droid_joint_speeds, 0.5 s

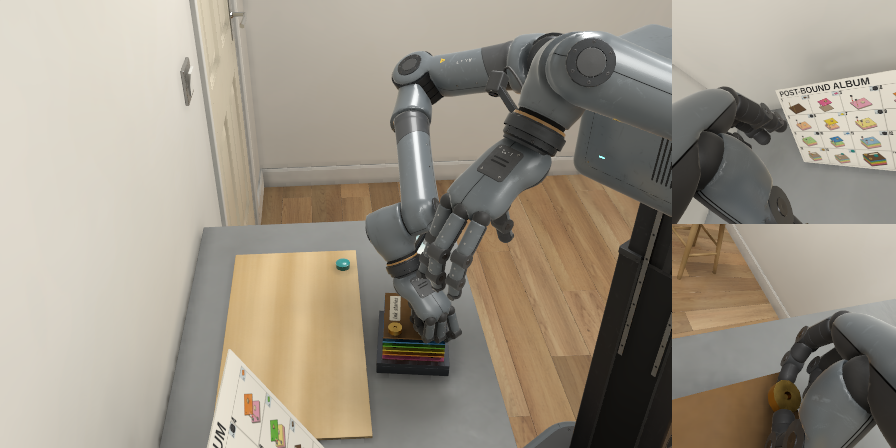R joints 22 72 -52 121 90 -47 -51, 401 -180 936, -2 0 -100, 3 100 0, 9, tips 17 28 107, 25 62 108, 6 44 72, -13 40 64. L joints 98 57 -64 86 -102 85 -129, 604 58 1367, 0 0 -100, -100 0 0, 96, tips 17 13 122, 29 -106 123, 6 -107 125, -18 -107 121. Torso joints 818. Base. Camera 1103 476 1858, -49 -66 -58, -79 61 -3

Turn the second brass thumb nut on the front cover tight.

[-1.08, -0.51, 0.56, 0.29, -2.19, -0.06, 2.34, 1.00, 0.000, 0.003, 0.001, -0.002, -0.003, -0.002, 0.000, 0.000, -0.009, 0.000, 0.000, -0.009, 0.00, 0.01, 0.00, 0.01, 0.00, 0.00, 0.00, 0.00, 0.000, 0.000, 0.000, 0.000, 0.000, 0.000, 0.000, 0.000, 0.000, 0.000, 0.000, 0.000, 0.002, 0.000, 0.000, 0.000]
